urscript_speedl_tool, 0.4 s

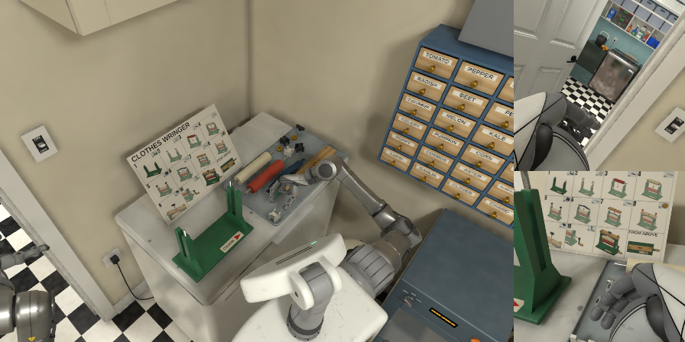R 95 1049 819, -35 84 -42, -76 1 65, 37, tips 14 25 134, 25 77 135, 7 77 135, -11 43 71. L -566 748 454, 15 44 89, 99 -7 -13, 104, tips 9 10 133, 25 -112 135, 6 -113 135, -11 -113 131. Base. Camera 1124, 1 73 68, 100 -1 0

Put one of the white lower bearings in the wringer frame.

speedl(in_tool([-0.009, 0.000, 0.099, -0.02, 0.01, 0.01]), a=5) # right
rq_move(164) # right
set_thumb([0.000, 0.000, 0.000]) # right
set_index([0.000, 0.000, 0.000]) # right
set_middle([0.000, 0.000, 0.000]) # right
set_ring([0.000, 0.000, 0.000]) # right
speedl(in_tool([0.000, 0.000, 0.000, 0.00, 0.00, 0.00]), a=5) # left
rq_move(0) # left
set_thumb([0.000, 0.000, 0.000]) # left
set_index([0.000, 0.000, 0.000]) # left
set_middle([0.000, 0.000, 0.000]) # left
set_ring([0.000, 0.000, 0.000]) # left
set_base([0.000, 0.000, 0.000])
